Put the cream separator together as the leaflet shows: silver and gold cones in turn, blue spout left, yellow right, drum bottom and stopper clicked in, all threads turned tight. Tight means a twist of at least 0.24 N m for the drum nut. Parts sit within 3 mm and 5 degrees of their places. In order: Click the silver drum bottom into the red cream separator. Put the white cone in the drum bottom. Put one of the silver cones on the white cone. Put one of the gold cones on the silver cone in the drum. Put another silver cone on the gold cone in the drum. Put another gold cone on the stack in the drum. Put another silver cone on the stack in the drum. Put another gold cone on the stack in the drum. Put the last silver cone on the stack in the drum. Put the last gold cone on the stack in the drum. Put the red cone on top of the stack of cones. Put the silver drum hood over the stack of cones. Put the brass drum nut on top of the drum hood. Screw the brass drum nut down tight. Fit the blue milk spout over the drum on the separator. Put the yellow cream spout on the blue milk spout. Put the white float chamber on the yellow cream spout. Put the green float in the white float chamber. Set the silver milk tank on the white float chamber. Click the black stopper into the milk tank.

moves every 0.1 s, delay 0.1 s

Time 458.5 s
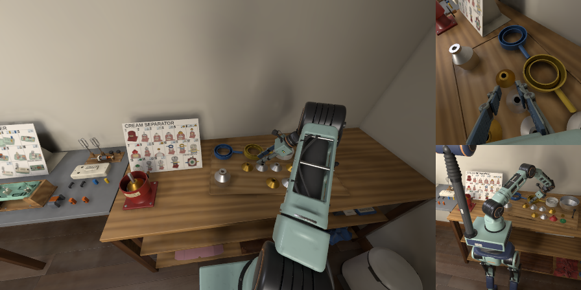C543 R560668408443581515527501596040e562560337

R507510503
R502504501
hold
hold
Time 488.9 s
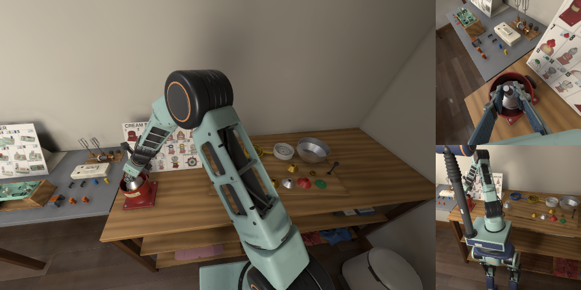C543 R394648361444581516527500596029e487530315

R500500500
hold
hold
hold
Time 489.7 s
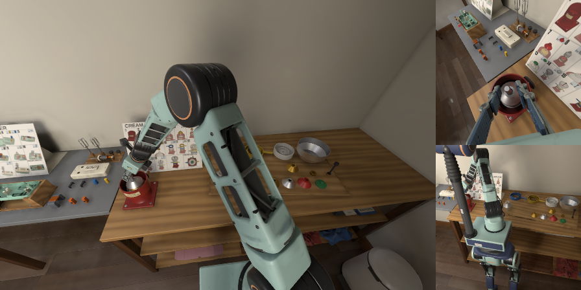C543 R397639361444581516527500596039e490525310

R538468505
R547479504
R551490505
R553497505
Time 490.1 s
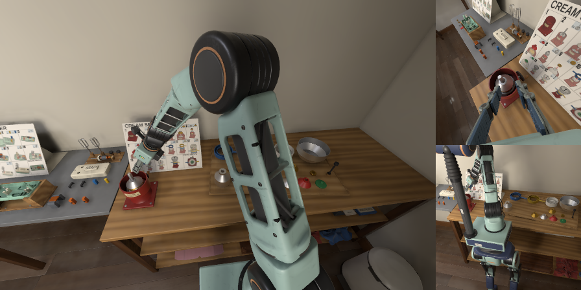C543 R416629363444581517527499596039e504516305

R554503505
R553506505
R552509505
R551510505
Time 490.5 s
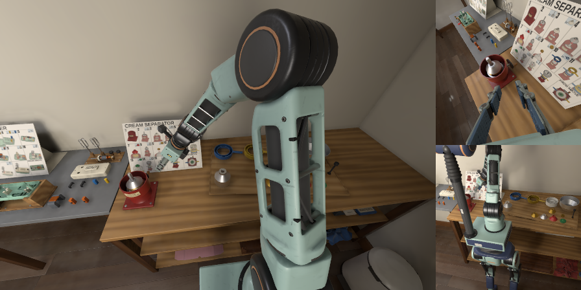C543 R439631366444581517527499596039e518513305

R552512505
R552512505
R552512505
R552512505
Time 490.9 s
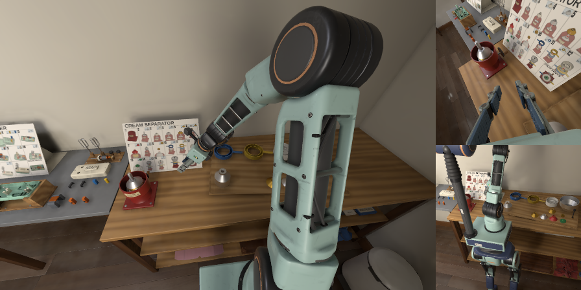C543 R462636368443581516527499596039e529513305

R552512505
R552512506
R551512505
R551512505500500500500
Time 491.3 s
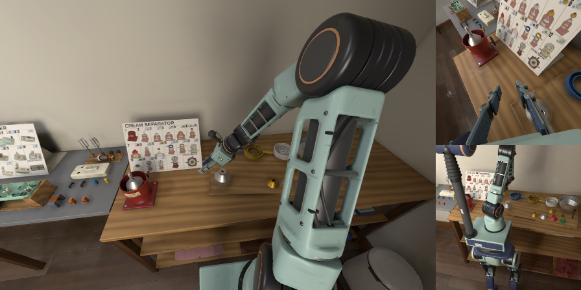C543 R485641371444581516527500596039e539515307

R552511505
R553511505
R552512506
R551512506
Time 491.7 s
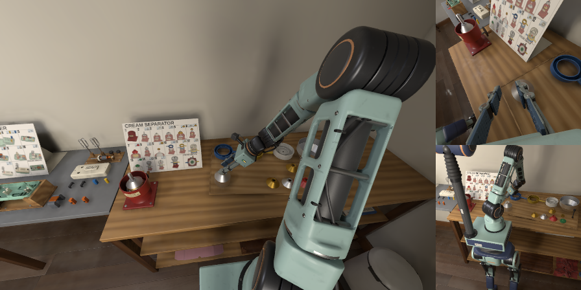C543 R508646373443581516527499596039e548519309

R551512506
R552512505
R552512505
R552513506500500500500
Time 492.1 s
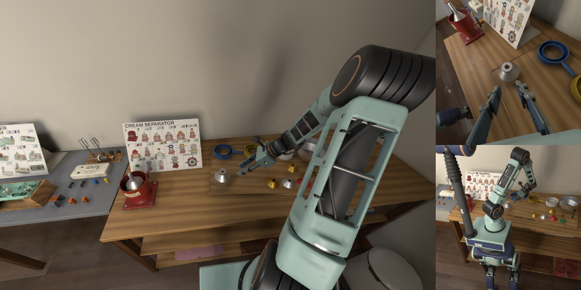C543 R531651375443581516527500596039e558524312

R551514506
R551515505
R550517505
R550519505e527526506
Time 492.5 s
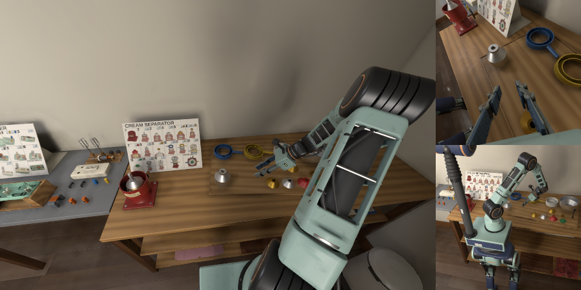C543 R553657378443581516527500596039e568534316

R547523505
R542525504
R528525503
R515522502
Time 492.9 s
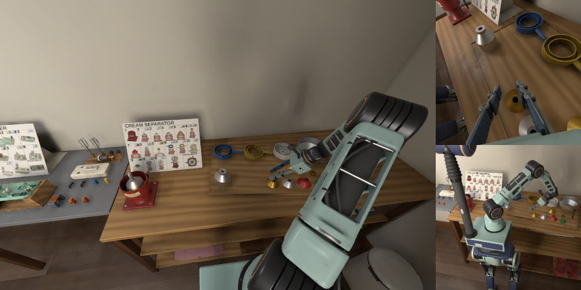C543 R570668379443581515527500596039e578546319

R505512501
hold
R500500500
hold
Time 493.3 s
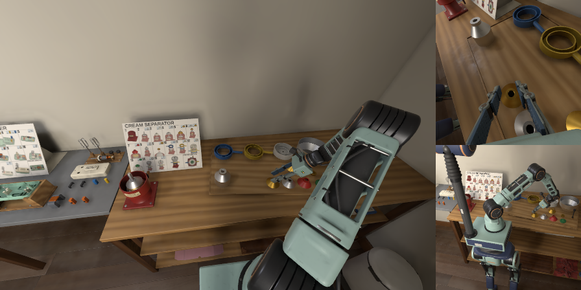C543 R572671380443581516527500596039e580549320

R500501501500500500492
R501504500
R503509500
R503510500
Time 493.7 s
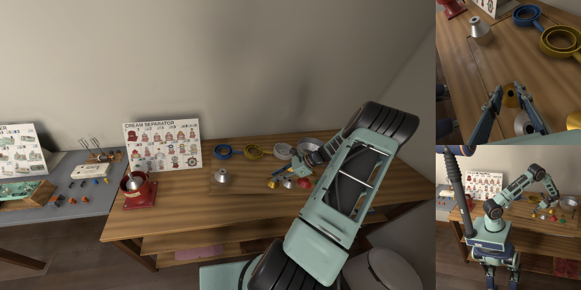C543 R573673380443581516527500596031e580550320

R501507500
R500503500
hold
R500500500500500500491
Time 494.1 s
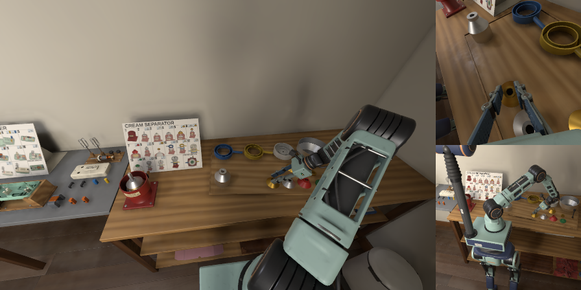C543 R573675380443581516527500596031e581552320

hold
hold
R500501500
hold
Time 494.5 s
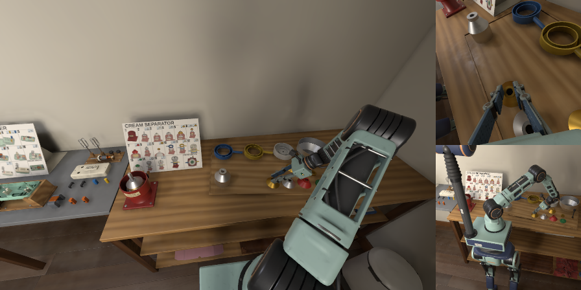C543 R573675380443581516527500596027e581552320

R500501500500500500494
hold
hold
R499488500
